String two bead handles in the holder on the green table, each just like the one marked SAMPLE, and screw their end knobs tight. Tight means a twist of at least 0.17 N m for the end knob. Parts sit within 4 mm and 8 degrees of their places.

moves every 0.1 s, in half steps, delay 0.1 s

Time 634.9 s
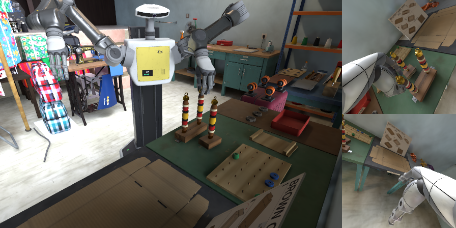C526 R390555459500600500535500406104t509490633i525612635m507613635r489613631e351483561 L536574465498600501465499594028t515471634i526427635m506427635r489456571e586494549

L501498503502386496500
L501496503500386496500
L501496503502386496500e402500437
L500498504502386496500
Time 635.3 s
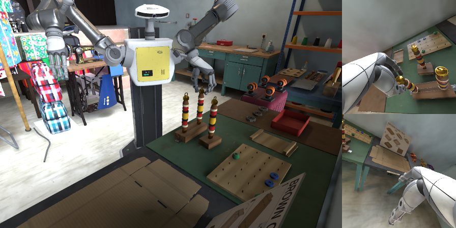C526 R390555459500600500535500406104t509490633i525612635m507613635r489613631e351483561 L537574465498600499404499529028t515471634i526427635m506427635r489456571e567489537

L498498504502414496500
L498498504501456498500
hold
hold
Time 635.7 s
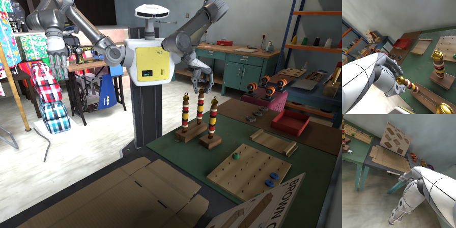C526 R389555459500600500535500406104t509490633i525612635m507613635r489613631e351483561 L536574465500600499404499472028t515471634i526427635m506427635r489456571e555491529

hold
hold
hold
L504498502
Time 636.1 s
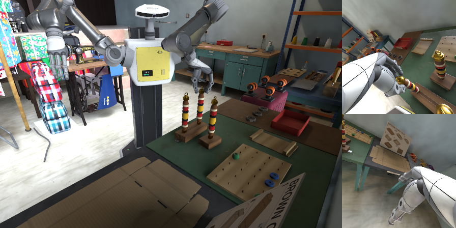C526 R390555459500600500535500406104t509490633i525612635m507613635r489613631e351483561 L536574465500600499405499470028t515471634i526427635m506427635r489456571e554491529

hold
hold
hold
Lt500499500i500499500
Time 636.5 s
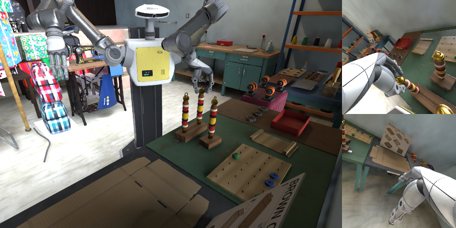C526 R390555459500600500535500406104t509490633i525612635m507613635r489613631e351483561 L537574465500600499405500470028t515471634i526427635m506427635r489456571e554491529

Lt501496500i500503500m500503500
Lt501495500i500504500m500504500
Lt501495500m500504500
Lt501495500i500504500m500504500
Lt500501500i500504500m500504500
Lt500501500i500499500m500502500
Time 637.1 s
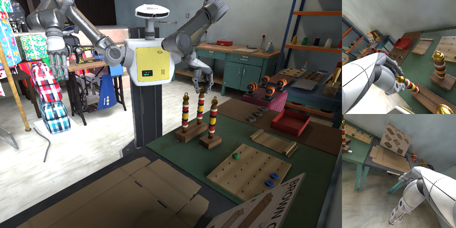C526 R390555459500600500535500406104t509490633i525612635m507613635r489613631e351483561 L537574465500600499405500470020t516467635i526430635m506431635r489456571e554491529

Lt501494498i499501499
Lt501487497i499502499m500501499r500500497
Lt501487496i499504499m500503498
Lt501492498m500503498r500500497
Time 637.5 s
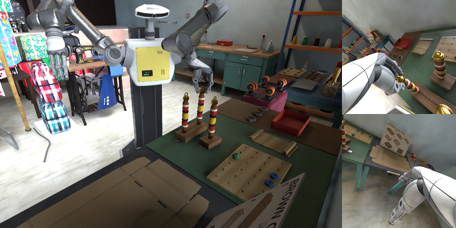C526 R390555459500600500535500406104t509490633i525612635m507613635r489613631e351483561 L537574465500600499405500470018t516465634i526430635m506432635r489456570e554491529

L501498503501510498500t500493498m500504498r500500497
L501498503503526499500t500493498r500500497
L501498503502554501500t500492498r500500497
L503498504500584500500t500492498r500499497e551488536
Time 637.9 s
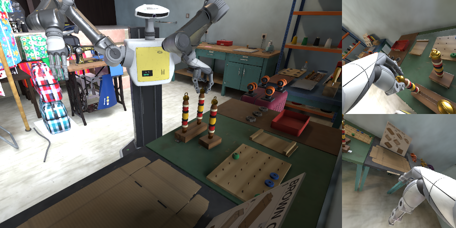C526 R390555459500600500535500406104t509490633i525612635m507613635r489613631e351483561 L537574465500600501402500482017t516465634i526430635m506432635r489456566e555491529

L503498504500606500500t500491498i499505499r500499497
L503498504499614502500t500490497i499506498m500505498r500499497
L501498503499614502500t500489497r500499497e599514561
L501498503499614502500t500489497
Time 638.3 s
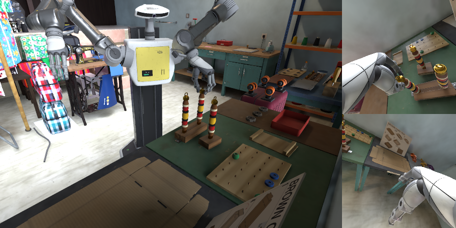C526 R390555459500600500535500406104t509490633i525612635m507613635r489613631e351483561 L537574465501600501415500553017t516465634i525431635m506432635r489455562e569490538

L498498504499614502500t500489497r500499498e598534565
L500498504498614504500t500489497
L502498505498614504500t500489497e577538562
L503498504498610504500t500489497
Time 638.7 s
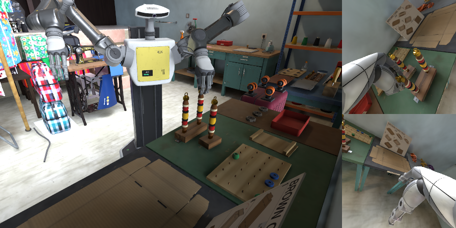C526 R390555459500600500535500406104t509490633i525612635m507613635r489613631e351483561 L536574465501600501480499598017t516465634i525431635m506433635r489454560e588495551

L502498501498604504500t500489497
L502498501498592504500t500489497
L503498499499584502500t500489497e523542493
L500498500499586502500t500489497e535588473
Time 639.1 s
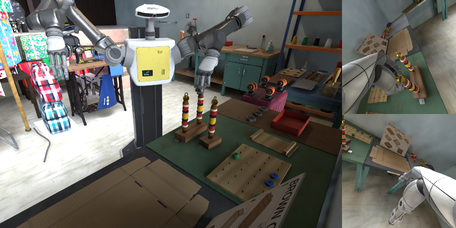C526 R390555459500600500535500406104t509490633i525612635m507613635r489613631e351483561 L537574465501600500542499591017t516465634i525431635m506433635r489454560e596500558

L499498502501594503500t500489497e537620456
L503498504501600503500t500489497
L501498503501608503500t500489497
L498498504502614501500t500489497
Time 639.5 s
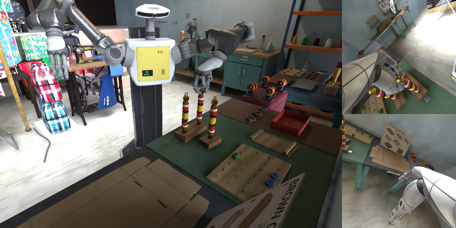C526 R390555459500600500535500406104t509490633i525612635m507613635r489613631e351483561 L537574465501600499592500539017t516465634i525431635m506433635r489454560e602519551

L496498505504616502500t500489497e440552404
L496498503504614500500t500489497
L498498504503614499500t500489497e411512408
L498498504503594499500t499489497
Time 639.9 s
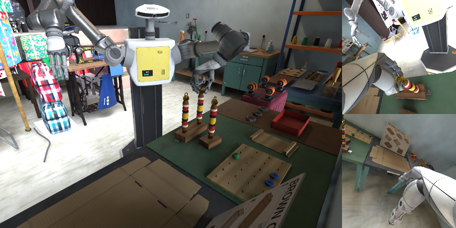C526 R390555459500600500535500406104t509490633i525612635m507613635r489613631e351483561 L537574465499600499592500460017t516465634i525431635m506433635r489454560e592530534

L498496504503552499500t499489497
L500496504503518499500t499489497
Lt499489497
Lt499489497
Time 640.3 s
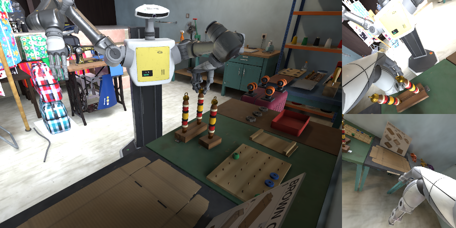C526 R390555459500600500535500406104t509490633i525612635m507613635r489613631e351483561 L537574465499600500573501432017t516465634i525431635m506433635r489454560e583531525

L499498502501494498500t500494498i500503499m500502499
L499498502500484500500t500499500i500501500m500501500
L501498503498460499500t500501500i500499500m500499500e526490524
L503498504498424499500
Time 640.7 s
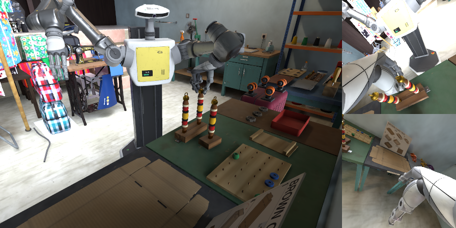C526 R390555459500600500535500406104t509490633i525612635m507613635r489613631e351483561 L536574465500600500577500436018t516465634i526430635m506432635r489454560e583530525

L503498504500396500500t500501500i500499500m500499500e569476573
L502498505499386502500i500499500m500498500
L503496504496386503500t500503500i500497500m500497500e560456591
L501498503496386503500
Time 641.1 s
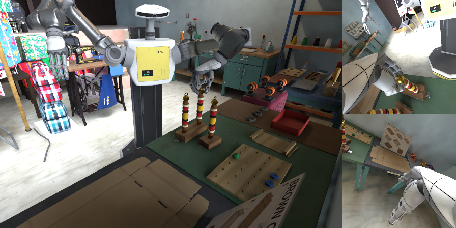C526 R390555459500600500535500406104t509490633i525612635m507613635r489613631e351483561 L536574465502600501600498505021t516467634i526429635m506430635r489454560e596525539

L501496503496388503500m500499500r500500501
L500496504496398503500t500502500m500499500r500502505e504422562
L500498504496408503500t500502500i500501500r500501506e483414545
L498498504497414501500r500501506
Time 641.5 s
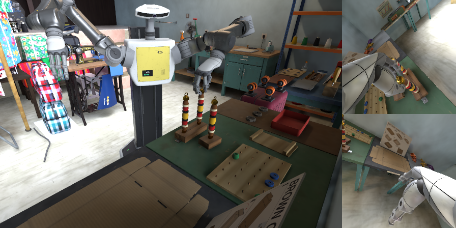C526 R390555459500600500535500406104t509490633i525612635m507613635r489613631e351483561 L537574465501600501569499572027t515470634i526426635m506428635r489455563e601512554

L498498504497412501500r500501506
L500498504496410498500r500501505e488488492
L501498503496400498500
L502498501498390499500r500500502
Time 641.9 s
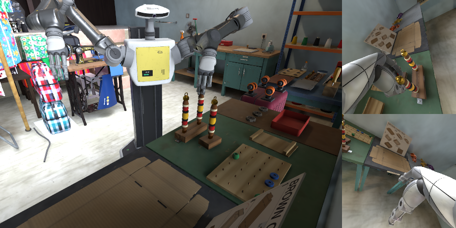C526 R390555459500600500535500406104t509490633i525612635m507613635r489613631e351483561 L537574465500600501513499599027t515471634i526427635m506428635r489456570e597502557

L500498500498386499500e432466438
L499498502499384497500
L499498502499384497500e401462428
L499498502500384496500
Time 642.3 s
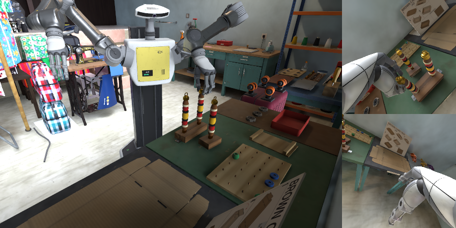C526 R390555459500600500535500406104t509490633i525612635m507613635r489613631e351483561 L537574465499600500437499578027t515471634i526427635m506428635r489456571e586497547

L501496503500384496500
L501498503502386496500e402494435
L501498503501386498500e403498442
L500498504502398496500e404492456
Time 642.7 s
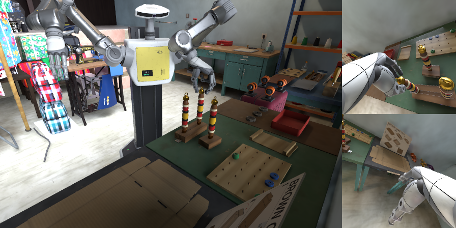C526 R390555459500600500535500406104t509490633i525612635m507613635r489613631e351483561 L537574465499600500400499507027t515471634i526427635m506428635r489456571e567493534

L500496504502440496500
L498496504501478498500
hold
hold
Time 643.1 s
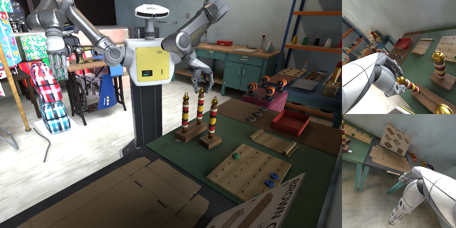C526 R390555459500600500535500406104t509490633i525612635m507613635r489613631e351483561 L536573465500600500405500470027t515471634i526427635m506428635r489456571e555491528

hold
Lt500499500i500499501
Lt501495500i500502501m500503501
Li500504500m500504500
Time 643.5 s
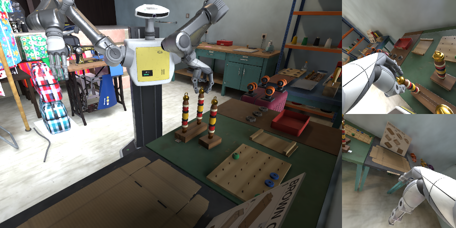C526 R390555459500600500535500406104t509490633i525612635m507613635r489613631e351483561 L536574465500600500405500470028t515471634i526427635m506428635r489456571e554491528

Lt501495500i500506500m500504500
Lt501496500i500506500m500505500
Lt500501500i500501500m500505500
Lm500505500
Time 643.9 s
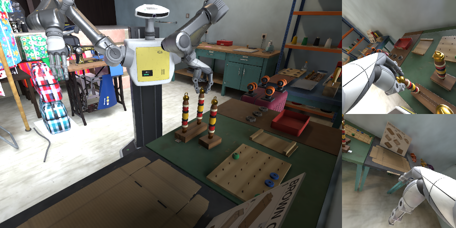C526 R390555459500600500535500406104t509490633i525612635m507613635r489613631e351483561 L537573465500600500405500470019t516467635i526432636m506433636r489456571e554491528

Lt501494498i499504499m500501499
Lt501487497i499506499m500501499r500500497
Lt501489498m500500499
Lt501490498m500502499r500500497
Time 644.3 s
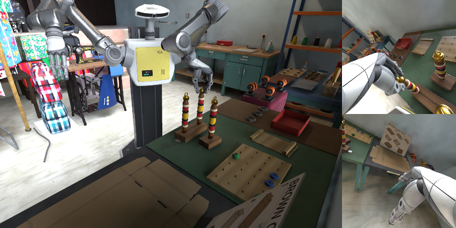C526 R390555459500600500535500406104t509490633i525612635m507613635r489613631e351483561 L537574465500600500405500470017t516466634i526432636m507433635r489456570e554491528

L501500503500512500500t501491498i499507498m500504498r500500497
L503500504500528500500t501491497r500500497
L503498504500558500500t501490497r500500497e529488523
L504500502499588502500t501489497r500500497
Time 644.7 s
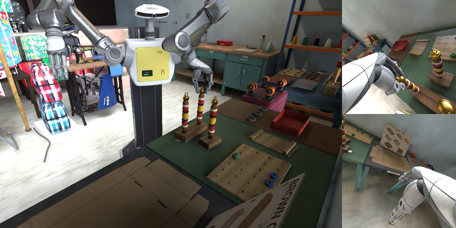C526 R390555459500600500535500406104t509490633i525612635m507613635r489613631e351483561 L537574465501600500401501483017t516466634i526432636m507433635r489456566e556491529

L503500504499606502500t501488497i499508498r500499497
L503500504500612500500t501487496m500504498r500499497e589506554
L501500503500614500500t501487496
L499500502499616502500t501487496r500499498e600526564
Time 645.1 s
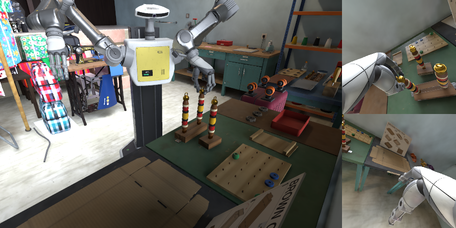C526 R390555459500600500535500406104t509490633i525612635m507613635r489613631e351483561 L537574465501600501416501554017t516466634i526432636m507433635r489455562e570490538

L500500504499616502500t501488496i498508497
L500500504499614502500t501488497r500499499
L503500504501612503500e574540558
L503500504500610504500
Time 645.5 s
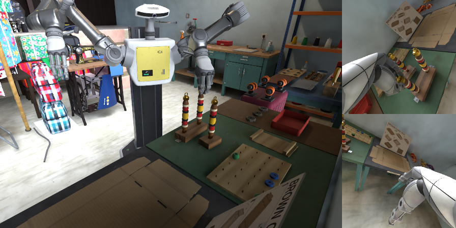C526 R390555459500600500535500406104t509490633i525612635m507613635r489613631e351483561 L536574465502600501472500596017t516466634i526432636m507433635r489454561e589496551

L501498503498602504500
L502498501498592504500t501487497i499508498m500504499r500499499
L503500499499584502500t501487496e524544492
L502500501501586503500t501487496e537592474
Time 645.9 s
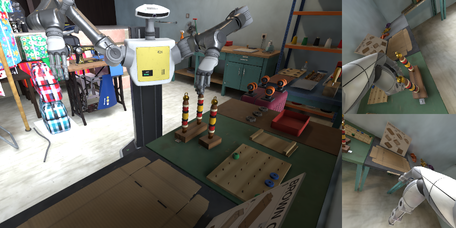C526 R390555459500600500535500406104t509490633i525612635m507613635r489613631e351483561 L537574465502600500550499587017t516466634i526432636m507433635r489454560e597501558

L501500503501594503500t501488496e533620454
L503500504501602503500t501488496
L501500503502608501500t501488497
L498498504504614502500t501488497
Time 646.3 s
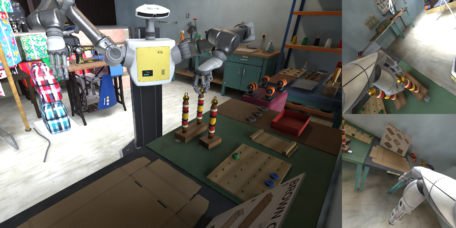C526 R390555459500600500535500406104t509490633i525612635m507613635r489613631e351483561 L537574465501600499593499537017t516466634i526432636m507433635r489453560e602520551

L496498503504614502500t501488497e438548403
L498500504502614501500t501488497
L498500504503616499500t501488497e412514411
L498500504503592499500t501488497
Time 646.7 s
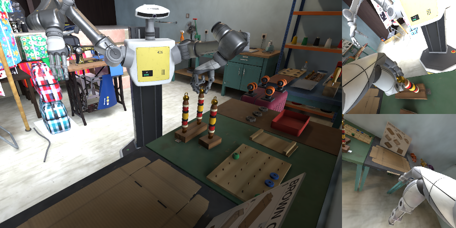C526 R390555459500600500535500406104t509490633i525612635m507613635r489613631e351483561 L537574465499600498591500458017t516466634i526433636m507434635r489453560e592530534

L498498504503548499500t501487497
Lt501487497
Lt501488496
Lt501488496
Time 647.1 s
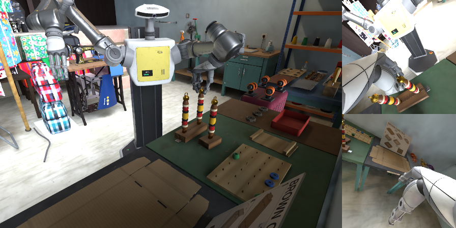C526 R390555459500600500535500406104t509490633i525612635m507613635r489613631e351483561 L537574465499600499573500432017t516466635i526432636m507434635r489453560e583531525

Lt501488496
hold
hold
hold
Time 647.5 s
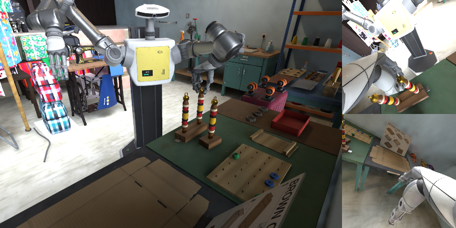C526 R390555459500600500535500406104t509490633i525612635m507613635r489613631e351483561 L536574465499600500574500432017t516466634i526432636m507434635r489453560e583531525

L500500504t501491498i499507498m500503499
Lt500497499i500502499m500501499
Lt500501500i500499500m500499500
hold
Li500499500m500499500
Lt500501500i500499500m500499500
L501498503t500503500i500497500m500496500
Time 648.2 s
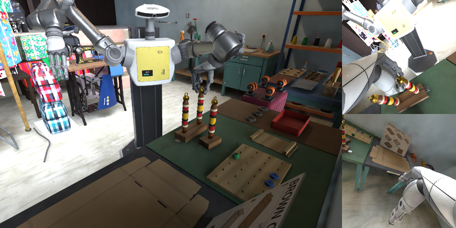C526 R390555459500600500535500406104t509490633i525612635m507613635r489613631e351483561 L536574465499600500574500432020t516468634i526431636m507432635r489453560e583531525

Lt499505500i500496500m500495500
Lt499503500i500496500m500496500r500501501
Li500498500r500502504
L501498503500498500500r500501505
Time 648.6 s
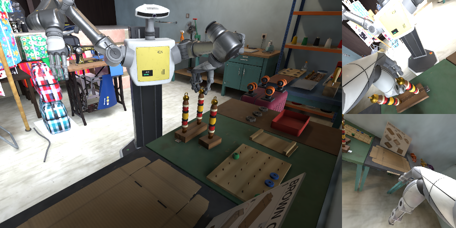C526 R390555459500600500535500406104t509490633i525612635m507613635r489613631e351483561 L536574465499600500573500432029t515472634i526427636m507427635r489454560e583531525

L501498503500488500500i499501500r500501506
L501498503500474500500r500501506e515490516
L503500504500444500500r500501505
L503498504500416500500r500501504
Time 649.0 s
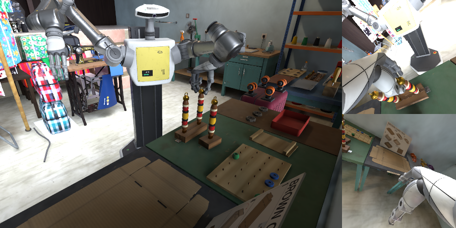C526 R390555459500600500535500406104t509490633i525612635m507613635r489613631e351483561 L536574465500600500582500443028t515472634i525427636m507427635r489456568e585530526

L503498504500402500500e564478571
L503496504497400501500
L501496503497400501500r500500501
L500498504496398503500e540450579
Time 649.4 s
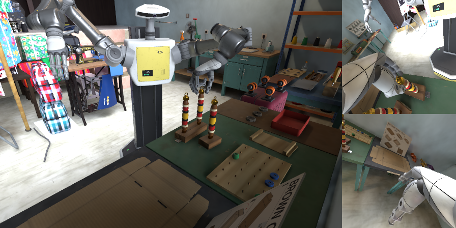C526 R390555459500600500535500406104t509490633i525612635m507613635r489613631e351483561 L537574465501600500600499507028t515472634i525427636m507427635r489456571e596525540

L501498503496398503500
L500496504496400503500
L500498504497406501500e487420545
L498498504497410501500
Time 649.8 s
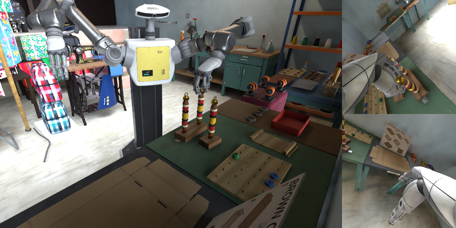C526 R390555459500600500535500406104t509490633i525612635m507613635r489613631e351483561 L537574465501600501570499571028t515472634i525427636m507427635r489456571e601513554

L498498504497410501500
L498498504497406501500
L501498503496404498500e473478478
L502498501496402498500
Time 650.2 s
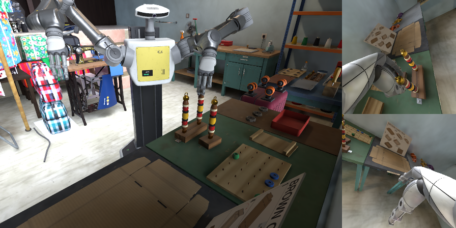C526 R390555459500600500535500406104t509490633i525612635m507613635r489613631e351483561 L536574465500600501513499599028t515472634i525427636m507427635r489456571e597502557

L499498502498424499500
L499496502498462499500
L501498503499490497500
hold
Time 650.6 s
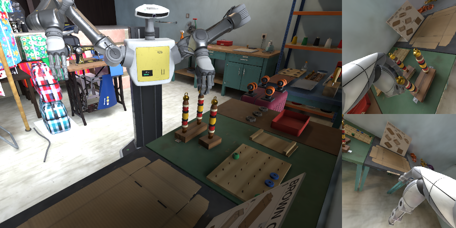C526 R389555459500600500535500406104t509490633i525612635m507613635r489613631e351483561 L536574465500600500470500595028t515472634i525427636m507427635r489456571e591499551

hold
L501498503
L503498504
hold
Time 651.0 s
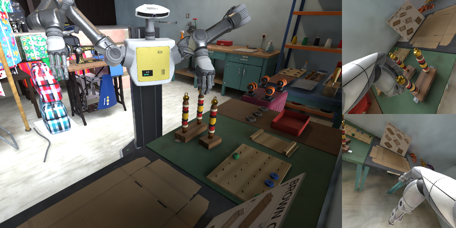C526 R390555459500600500535500406104t509490633i525612635m507613635r489613631e351483561 L537574465500600500470500595028t515472634i525427636m507427635r489456571e591499551

hold
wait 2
Lt500497500i500503500m500501501
Lt501494500i500506500m500504501
Li500506500m500505500
